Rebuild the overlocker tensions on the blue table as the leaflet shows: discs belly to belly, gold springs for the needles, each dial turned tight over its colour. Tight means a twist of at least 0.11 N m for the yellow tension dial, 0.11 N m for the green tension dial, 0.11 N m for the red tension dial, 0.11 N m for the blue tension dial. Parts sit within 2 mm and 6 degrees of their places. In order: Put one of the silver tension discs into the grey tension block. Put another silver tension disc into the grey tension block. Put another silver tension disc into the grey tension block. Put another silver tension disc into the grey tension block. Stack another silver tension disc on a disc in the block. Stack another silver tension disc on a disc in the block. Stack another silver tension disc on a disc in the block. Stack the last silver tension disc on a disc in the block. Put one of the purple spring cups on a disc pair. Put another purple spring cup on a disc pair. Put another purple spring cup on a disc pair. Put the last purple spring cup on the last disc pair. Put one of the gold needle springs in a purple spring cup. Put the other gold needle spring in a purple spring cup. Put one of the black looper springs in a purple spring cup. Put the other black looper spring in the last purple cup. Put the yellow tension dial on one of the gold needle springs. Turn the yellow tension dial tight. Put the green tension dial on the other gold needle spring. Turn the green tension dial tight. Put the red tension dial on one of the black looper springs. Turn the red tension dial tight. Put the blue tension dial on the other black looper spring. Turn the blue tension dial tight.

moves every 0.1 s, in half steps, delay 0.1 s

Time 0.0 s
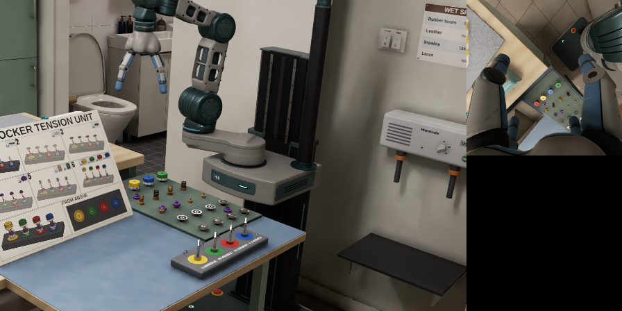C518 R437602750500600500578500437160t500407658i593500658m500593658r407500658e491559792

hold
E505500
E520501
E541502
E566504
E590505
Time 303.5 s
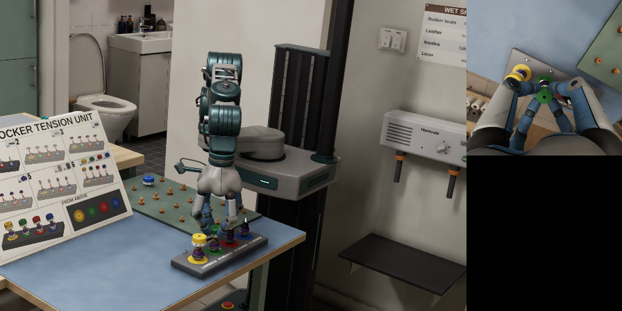C518 R502653607500600500592500538027t500478657i523500657m500523657r477500657e499573678

R498500499500612500500e500498500
R498500499500612500500
R498500499500612500500
R498500499500614500500
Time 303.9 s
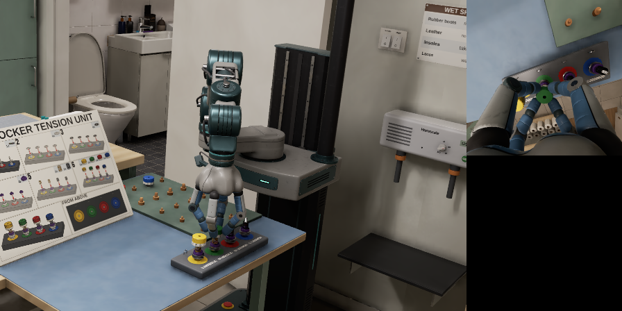C518 R502653607500600500591500460027t500478657i523500657m500523657r477500657e500572678

R498500499500614500500e500500500
R498500499500612500500
R498500499500612500500
R498500499500612500500
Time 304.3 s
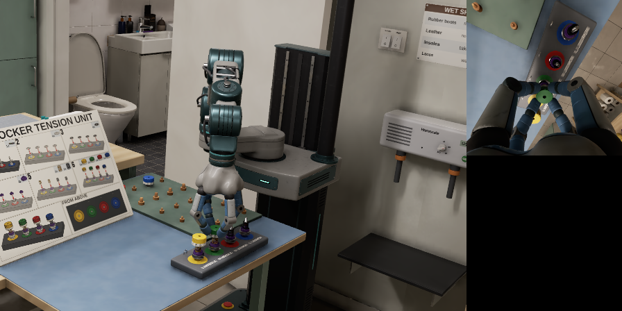C518 R502654607500600500534500406027t500478657i523500657m500523657r477500657e500571678

R498500499500612500500
R498500499500612500500
R498500499500614500500e500500500
R498500499500614500500
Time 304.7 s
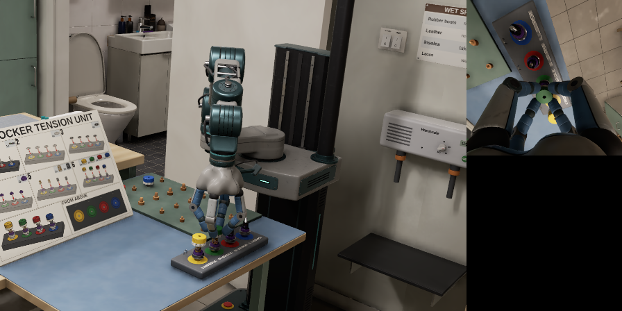C518 R502654607500600500455500411027t500477657i523500657m500523657r477500657e501570677

R498500499500612500500
R498500499500612500500
R498498499498612499500
R497498500498612499500
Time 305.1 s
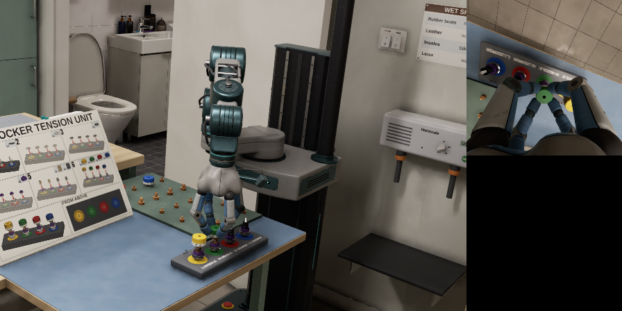C518 R502654607500600500404500472027t500477657i523500657m500523657r477500657e501569677

R498500499500612500500e500498500
R498500499500612500500
R497498500500612500500i493499498r508499497
R497498500500614500500
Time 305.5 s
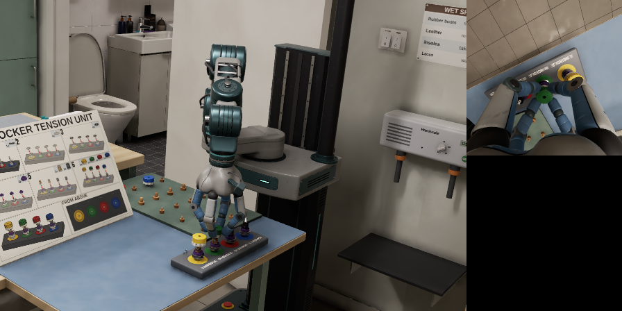C518 R502654607500600500413500550027t500477657i523500657m500523657r477500657e501568676

R498500499500610500500i493499498m501490496r508499497
R498500499500592500500i493499497r508499497e500500500
R500498500500570500500i494499497r508499497
R500498500500538500500i494499497r508499497
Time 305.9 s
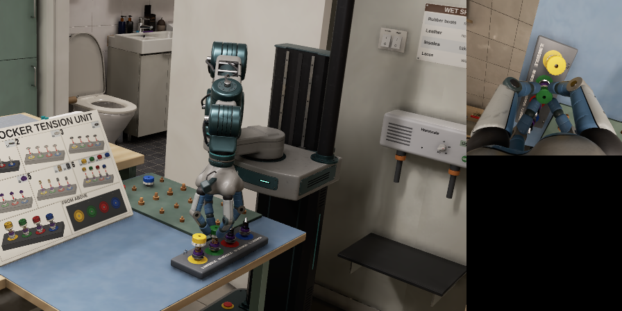C518 R502654607500600500467500595027t500477657i522500657m500523657r476500657e502567676

R500500500500514500500i494499497r508499496
Ri494498497r508498496
Ri493498497r508498496
Ri493498498r508498497
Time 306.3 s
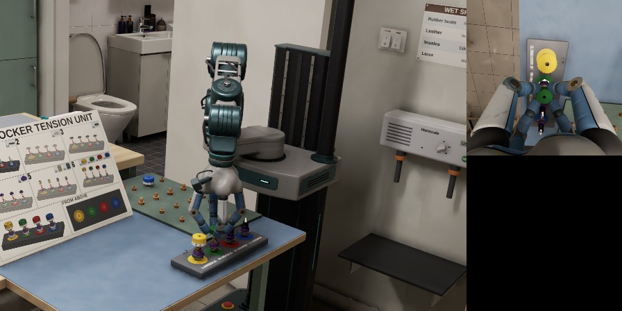C518 R502654607500600500478500598028t500477657i523500657m500524658r476500658e502567676

Rt500503499i497499499m500495498r504499499
Rt500499500i500500499m500500501r500500501
Rt500498500i502500500m500502500r498500500
Rt500496500i504500500m500504500r496500500
hold
Ri502500500
Rt500498500i502500500
Rm500501500
R500500500500486500500
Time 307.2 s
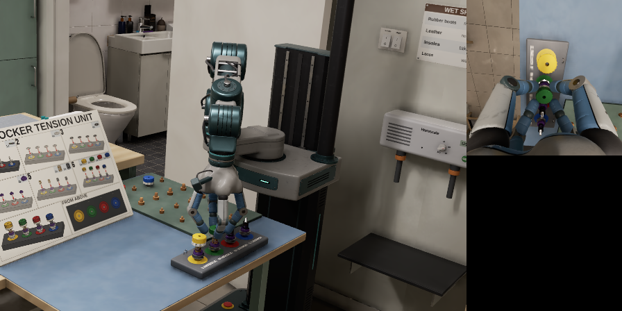C518 R502654607500600500478500598036t500472657i527500657m500528658r472500658e502567676

R500500500500462500500
R500498500500434500500
R499498502500410500500
R499500502500394500500
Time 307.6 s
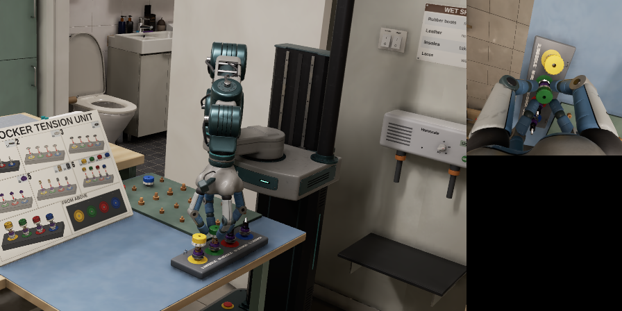C518 R502653607500600500447500585037t500472657i528500657m500528658r472500658e501567676

R498500499500388500500
R500500500500388500500e496510505
R500500500500388500500
R499500502500388500500
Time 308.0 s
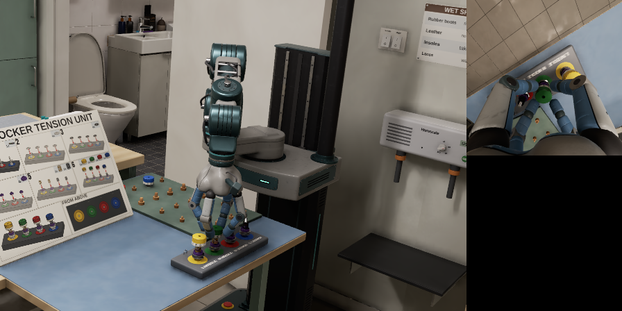C518 R502654607500600500402500521037t500472657i528500657m500528658r472500658e501569676

R500500500500388500500
R501500498500388500500
R500500500500386500500e496510505
R500500500500386500500
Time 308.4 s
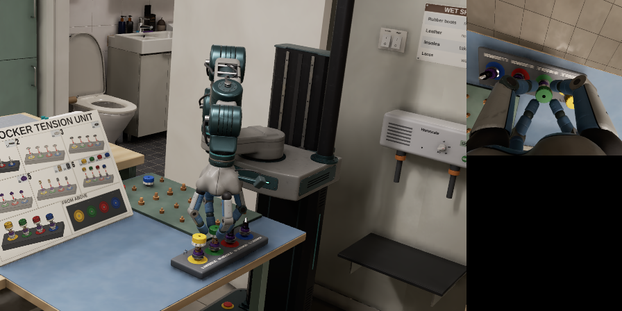C518 R502653607500600500418500443037t500472657i528500657m500528658r472500658e501570677

R499500502500388500500
R500500500500388500500
R500500500500388500500
R500500500500388500500
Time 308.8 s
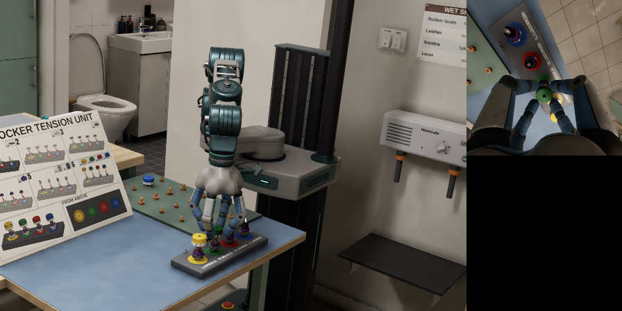C518 R501654607500600500485500401037t500472657i528500657m500528658r472500658e500570677

R500500500500388500500e497508500
R500500500500388500500
R500500500500388500500
R500500500500388500500
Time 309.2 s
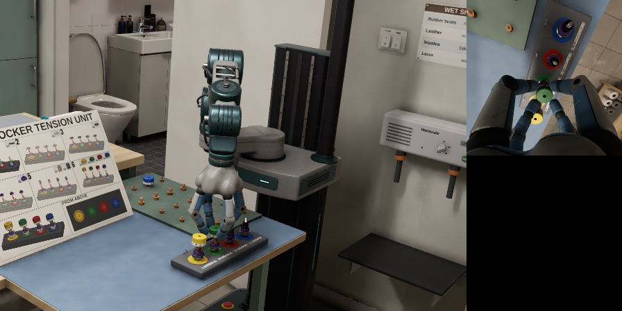C518 R501653607501600500561499421037t500472657i528500657m500528658r472500658e499571677

R500500500500388500500e497510500
R500500500499388502500
R502500501499388502500
R502500501500388500500
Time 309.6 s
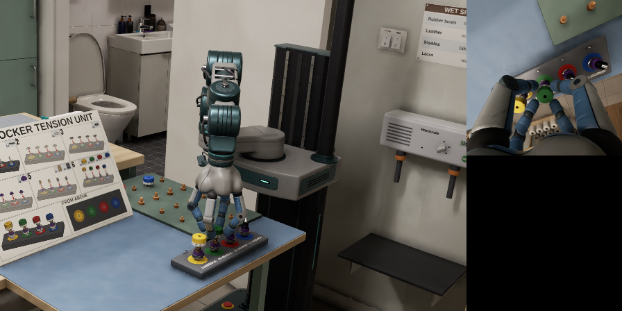C518 R501654607500600500600500490037t500472657i528500657m500528658r472500658e499573678

R500500500500388500500
R498500499500388500500e498512503
R500498500499386502500
R500500500499398502500
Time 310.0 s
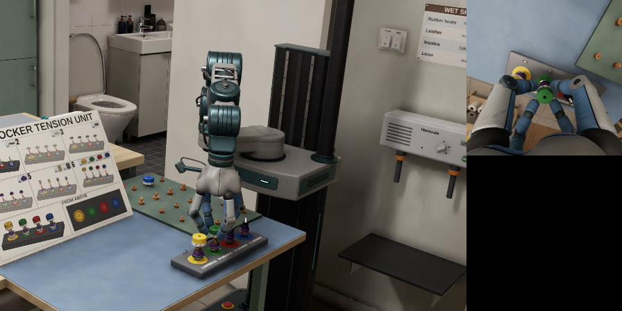C518 R501654607500600500576500566037t500472657i528500657m500528658r472500658e499574678

R500500500500418500500
R500500500500446500500
R500500500500476500500
R502500501500494500500
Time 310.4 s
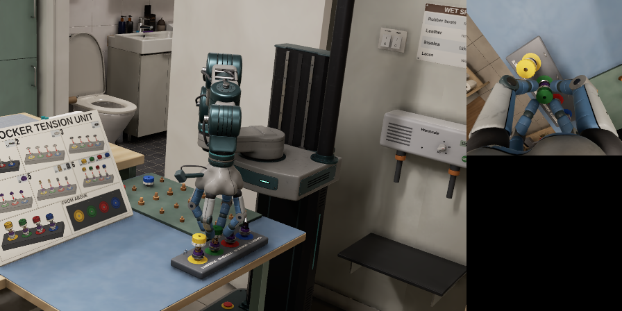C518 R501653607500600500533500594037t500472657i528500657m500528658r472500658e499574678

R500500500
hold
Rt500505500i496500500m500494500r505500500
hold
R500502500t500505500i496500500r505500500
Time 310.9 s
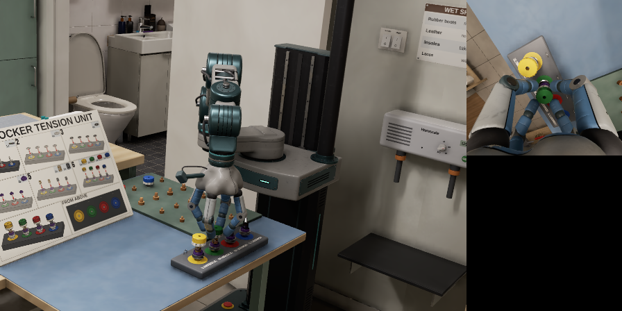C518 R501653607500600500532500595033t500474657i527500657m500526658r474500658e499574678

Rt500505500i496500500m500500499
Rt500502500i496500500m500500499r500500499
Rt500501500i501500500m500498499r502500499
Rt500503498i496500498m500491497r507500497
Rt500505497i493500496m500488496r511500496
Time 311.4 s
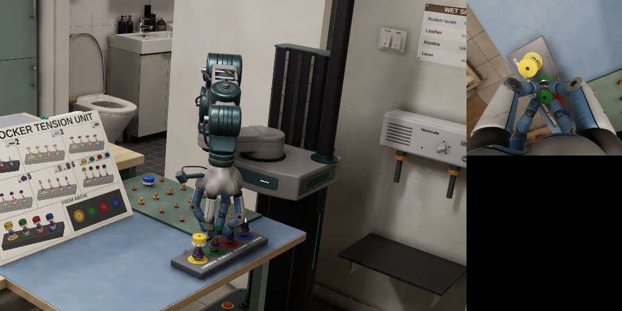C518 R501654607500600500532500595029t500477658i524500658m500525658r475500658e499574678

R500500500500504500500m500490497
R500500500500524500500i493500497
R500500500500550500500r509500497
R500500500500580500500t500505498m500490496
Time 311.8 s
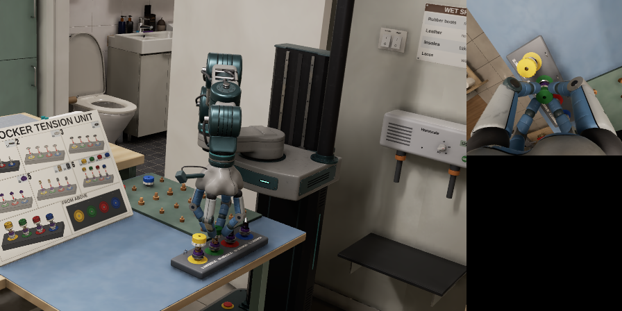C518 R502654607500600500543500590027t500478657i523500657m500524658r477500657e499574678

R500500500500602500500t500506498i492500497r510500496
R500500500500610500500e500500500
R500500500500612500500
R500500500500612500500
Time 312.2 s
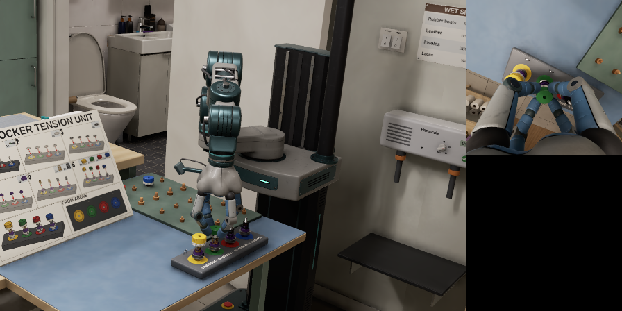C518 R502654607500600500592500539027t500478657i523500657m500524658r477500658e499573678

R500500500502612501500
R500500500502612501500
R498500499500612500500e500500500
R498500499500612500500
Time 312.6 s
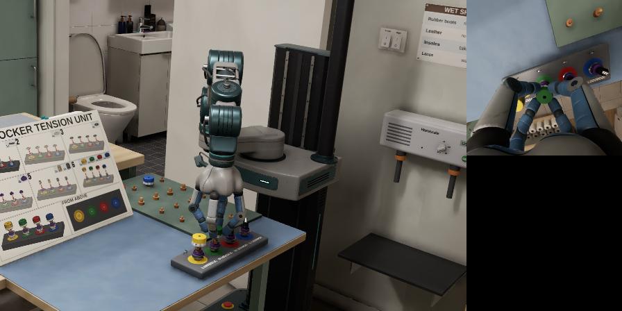C518 R502654607500600500592500461027t500478657i523500657m500524658r477500657e500572678

R498500499500612500500
R500500497500614500500
R500500497500614500500
R500500497500612500500e500502497
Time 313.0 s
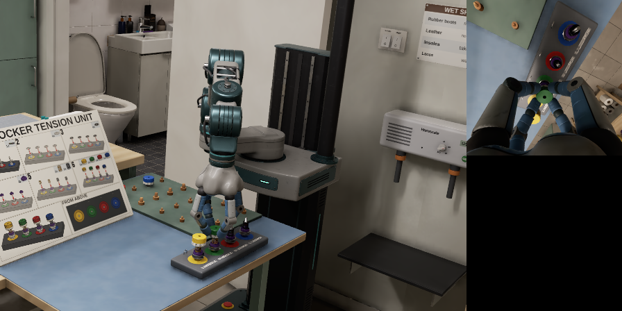C518 R502654608500600500534500406027t500478657i523500657m500524658r477500657e500571677

R500500497500612500500
R498500499498612499500
R497500498498612499500
R497498498500612500500
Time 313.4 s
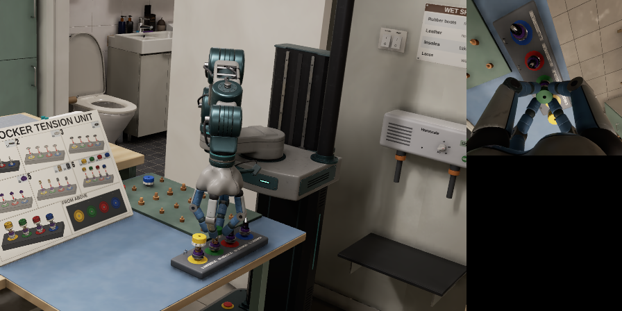C518 R502654608500600500456500410027t500478657i523500657m500523658r477500657e500570677

R497500498500612500500
R498500499500614500500e500498500
R497498498500614500500
R497500498500612500500
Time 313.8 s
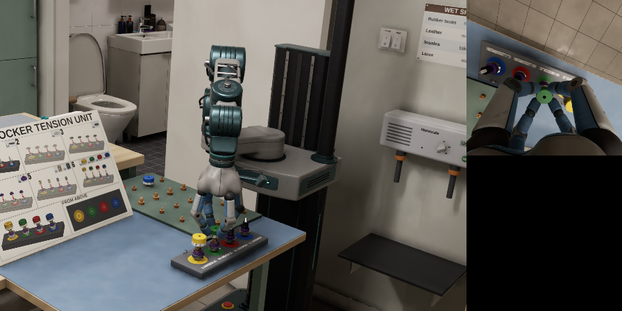C518 R502654607500600500404500471027t500478657i523500657m500523658r477500658e501569676

R497500500499612502500
R497498500499612502500
R497498500500612500500e499498502
R497500500500614500500
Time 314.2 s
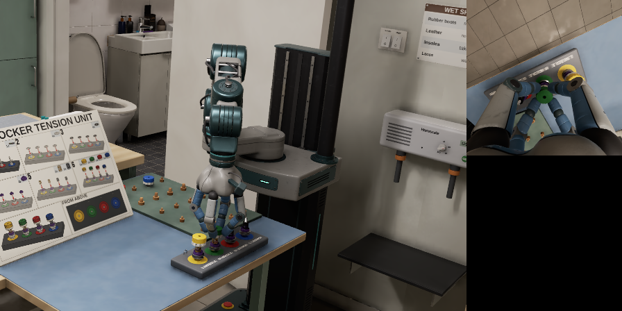C518 R502654607500600500413500549027t500478657i523500657m500524658r477500658e501568676

R497498500500610500500
R497498500500592500500
R497498500500570500500
R497498500500540500500
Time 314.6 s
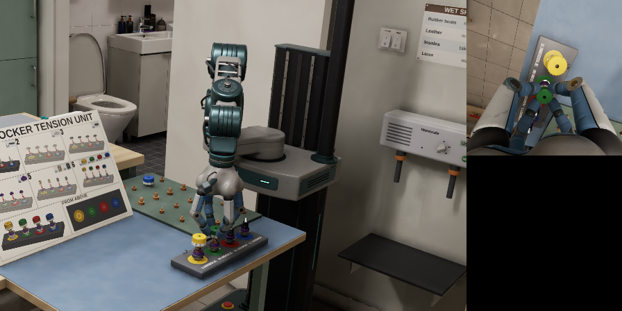C518 R502654607500600500466500594027t500478657i523500657m500524658r477500658e502567676

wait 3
Rt500503499i496500498m500495498r505500498
Rt500499500i499500500m500499500r499500500
Rt500498500i502500500m500502500r498500500
Rt500496500i504500500m500504500r496500500
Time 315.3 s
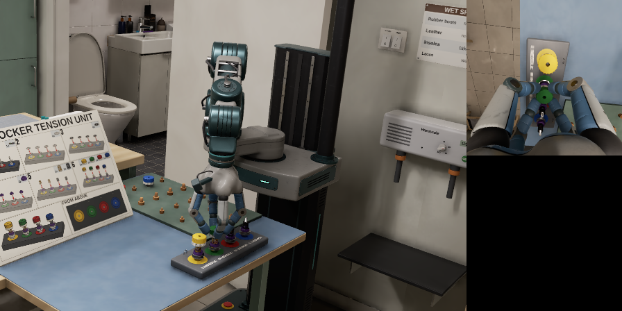C518 R502654607500600500477500597029t500477658i523500657m500524658r475500658e502567676

R500500500t500496500i505500500m500504500
Ri503500500r497500500
Rt500498500m500502500
Rr499500500
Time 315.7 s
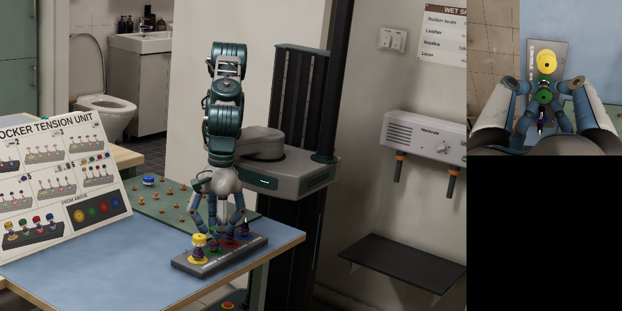C518 R501654607500600500477500597037t500472658i527500657m500528658r471500658e502567676

R500500500500486500500i501500500
R500500500500462500500
R500500500500434500500
R500500500500410500500e495510506
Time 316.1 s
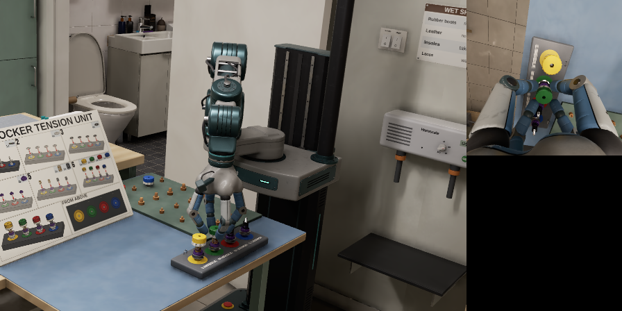C518 R501654607500600500453500588038t500472658i528500657m500529658r471500658e502567676

R500500500500394500500
R499500502500388500500
R500500500498388499500
R502500501498388499500
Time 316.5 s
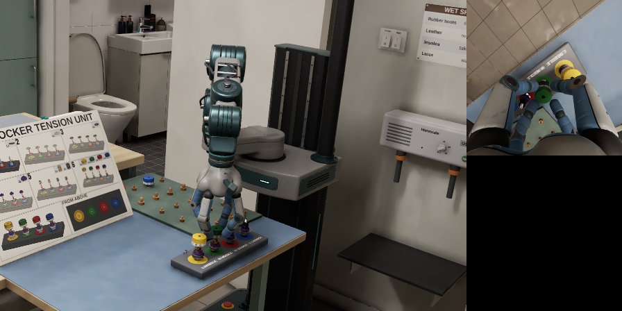C518 R502654607500600500404500530038t500472658i528500657m500529658r471500658e501568676

R499498502500388500500
R500500500500388500500
R501500498500388500500e496512502
R500500500500388500500
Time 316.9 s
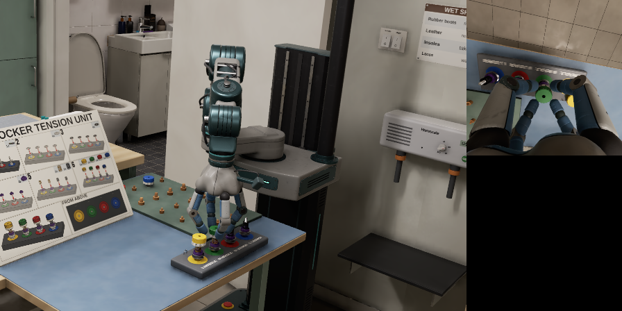C518 R502654607500600500413500451038t500472658i528500657m500529658r471500658e500569677

R499500502500388500500
R500500500500388500500
R500500500500388500500
R500498500500388500500
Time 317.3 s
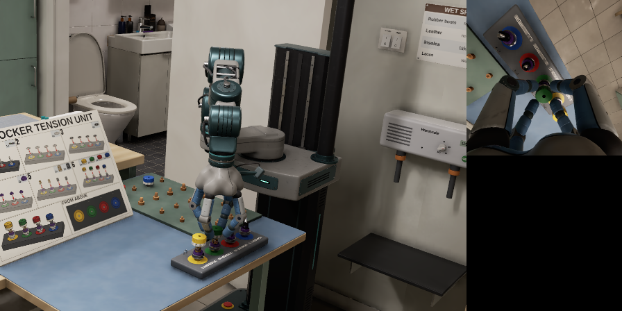C518 R501654607500600500475500403038t500472658i528500657m500529658r471500658e500570677

R500500500500388500500e497512500
R500500500500388500500
R500500500500388500500
R500500500500388500500
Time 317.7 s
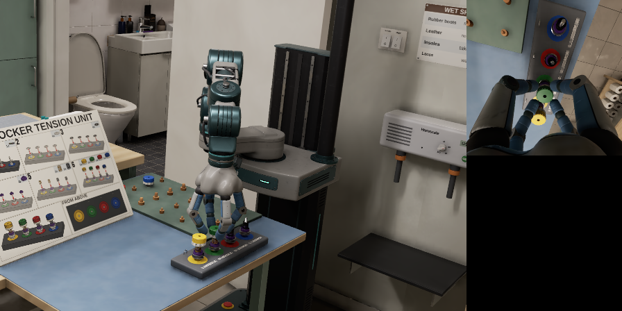C518 R501654607500600500553500415038t500472658i528500657m500529658r471500658e499572677

R503500500500388500500
R500500500500388500500
R500500500499388502500
R500500500499388502500e500508503
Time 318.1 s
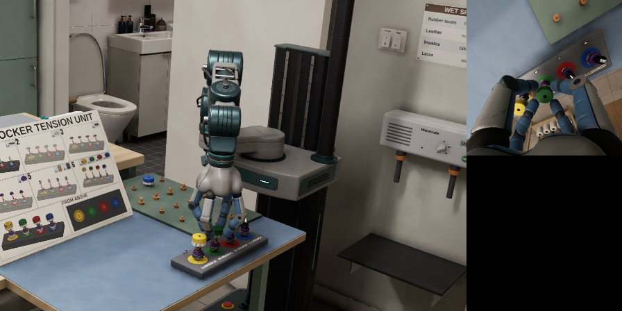C518 R501654607500600500598500480038t500472658i528500657m500529658r471500658e500572677

R502498501500388500500
R499500502500388500500
R500500500500388500500
R500500500500388500500
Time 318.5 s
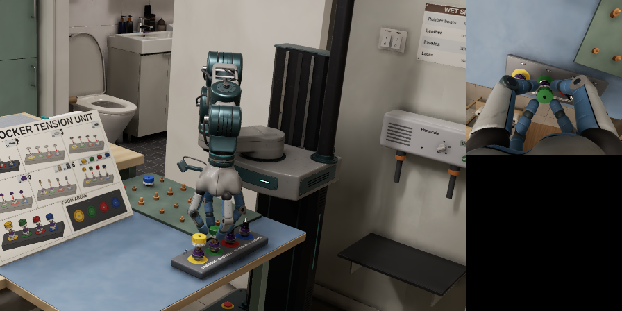C518 R502654607500600500582500558038t500472658i528500657m500529658r471500658e499573678

R500500500500400500500e499506504
R500500500500418500500
R500500500500446500500
R500500500500476500500
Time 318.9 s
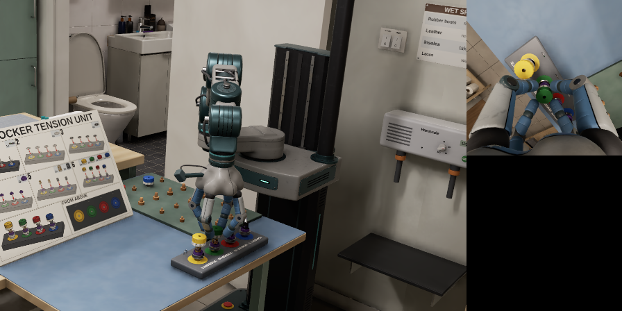C518 R502654607500600500535500594038t500472658i528500657m500529658r471500658e499574678

hold
hold
Rt500505500i496500500m500494499r506500499
R500500500500500500500
R500502500t500505500m500494500r506500500
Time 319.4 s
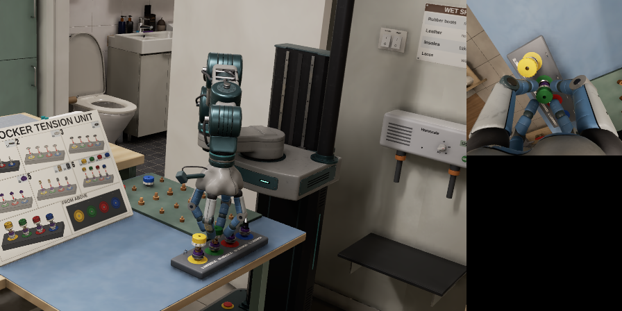C518 R502654607500600500533500594034t500474658i527500657m500527658r473500658e499574678

Rt500505500i496500500m500498500r505500500
Rt500501500i496500501m500501500r499500500
Rt500501499i501500500m500498499r502500499
Rt500504498i496500498m500492497r507500497
Rt500506497i493500496m500489496r511500496
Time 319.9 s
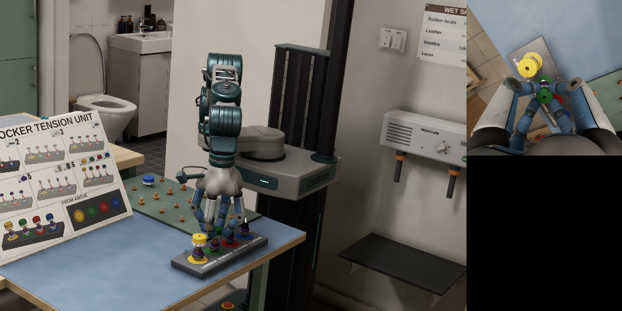C518 R502654607500600500533500595029t500477657i524500658m500525658r476500658e499574678

R499500502500504500500t500505498i494500497m500491497r508500497
R499500502500526500500m500492497
R499500502500552500500
R500500500500580500500r508500497
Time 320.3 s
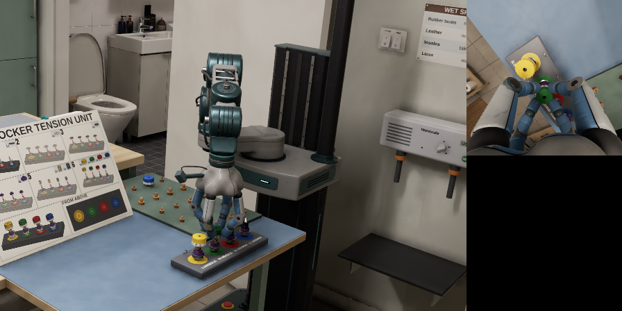C518 R502654607500600500549500587027t500478657i523500657m500524658r477500658e499574678

R500500500500600500500t500505498i494500497m500491496r509500496e499504502
R500500500500610500500t500506498i492500497m500490496r510500496
R500500500500614500500
R500500500500614500500
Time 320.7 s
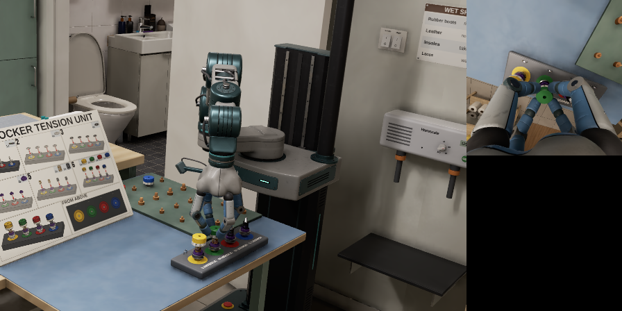C518 R502654607500600500596500529027t500478657i523500657m500524658r477500657e499574678

R500500500500614500500
R500500500500614500500
R500500500500614500500e501500498
R498500499500614500500
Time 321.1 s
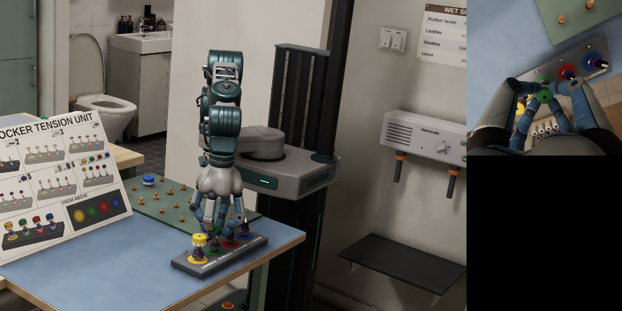C518 R502654607500600500586500449027t500478657i523500657m500524658r477500657e500572678

R498500499500612500500
R498500499501612498500
R498500499500614500500
R500500497500614500500
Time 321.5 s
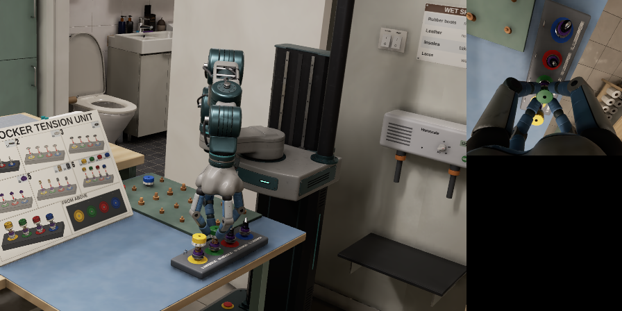C518 R502654608500600500522500402027t500478657i523500657m500524657r477500657e500571677

R500498497500614500500e500498500
R498498499500614500500
R498500499500614500500
R498500499498614499500
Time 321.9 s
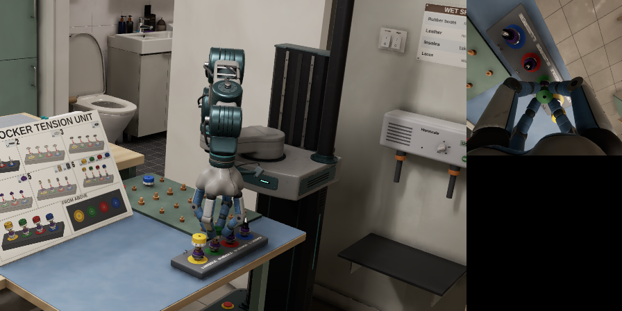C518 R502654608500600501444500417027t500478658i523500657m500523657r477500657e501570677

R498498499498614499500e497498500
R498498499500614500500
R498500499500614500500
R498500499500614500500
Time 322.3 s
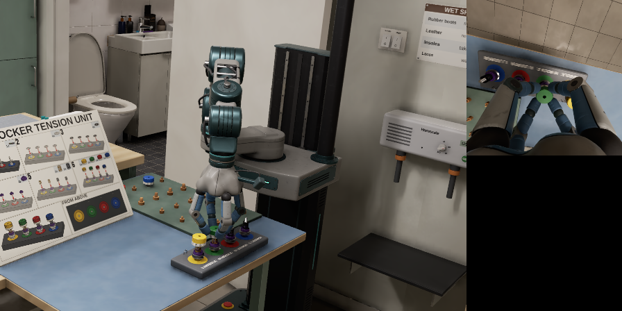C518 R502654607500600500401500485027t500478658i523500657m500523657r477500658e501569677

R498498499500614500500
R498498499500614500500e500498500
R497498500499610502500
R497498500499594502500
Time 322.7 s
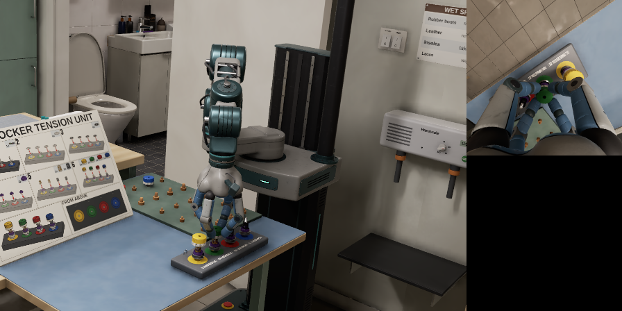C518 R502654607500600500421500561027t500477658i523500657m500524658r477500658e501568676

R498500499500572500500
R498500499500540500500
Ri493500497m500492497r509500496
R498500499500504500500t500507497r510500496
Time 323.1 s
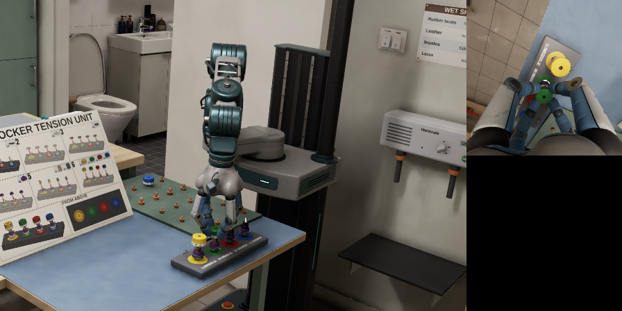C518 R502654607500600500445500583027t500477658i523500657m500523657r477500658e501567676

hold
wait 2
Rt500503498i496500498m500496498r505500498
Rt500499500i499500500m500499500r499500500
Rt500498500i502500500m500502500r498500500
